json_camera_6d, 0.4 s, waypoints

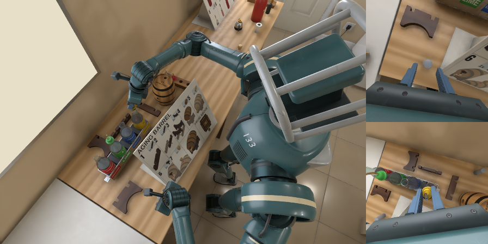R -221 -77 861, -40 44 80, -1 -88 48, 22. L -84 308 829, -32 32 89, 42 -80 44, 48. Base. Camera 1766, -3 -48 -88
{"right": {"position": [-0.221, -0.077, 0.861], "rotation": [-0.917, -0.180, -0.356, -0.013, -0.879, 0.477], "gripper": 0.022}, "left": {"position": [-0.084, 0.308, 0.829], "rotation": [-0.850, -0.512, -0.126, 0.416, -0.798, 0.437], "gripper": 0.048}, "base": [0.000, 0.000, 0.000]}

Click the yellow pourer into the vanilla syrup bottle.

{"right": {"position": [-0.224, -0.070, 0.877], "rotation": [-0.916, -0.181, -0.359, -0.014, -0.879, 0.477], "gripper": 0.000}, "left": {"position": [-0.084, 0.308, 0.829], "rotation": [-0.849, -0.512, -0.126, 0.416, -0.798, 0.436], "gripper": 0.048}, "base": [0.000, 0.000, 0.000]}
